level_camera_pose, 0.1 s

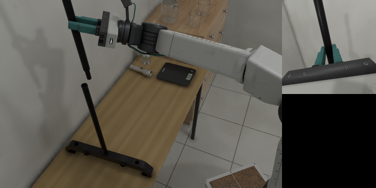R -207 335 619, -96 -29 -3, -3 0 100, 21. Camera 1079, -5 71 70, 100 7 0
R448584405404471497497500600021

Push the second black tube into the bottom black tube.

R444586405404470498498500600000
